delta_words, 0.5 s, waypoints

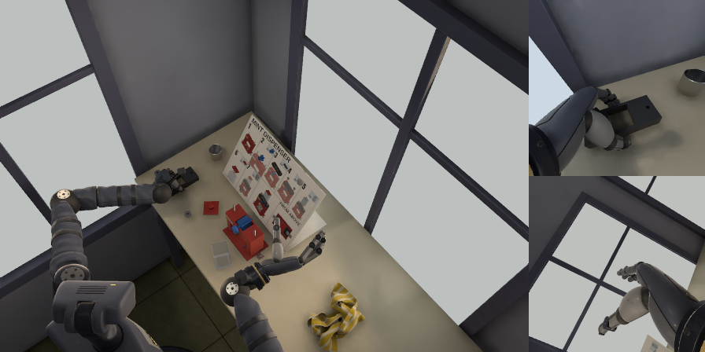R 85 1133 567, 31 -23 92, 95 0 -32, 96, tips 15 -12 123, 21 106 124, 4 106 125, -13 107 122, -28 104 102. L -341 1664 1034, 37 88 29, 61 0 -79, 68, tips 15 -6 125, 23 -91 126, 6 -88 125, -10 -40 66, -22 -39 59. Base. Camera 1686, 0 84 54, 100 0 0

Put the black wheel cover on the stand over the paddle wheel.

R right 0 tipaway 0 L up 1 ccw 1 close 29t501475497i500515499m500515498r500500498l501500498 B500500499
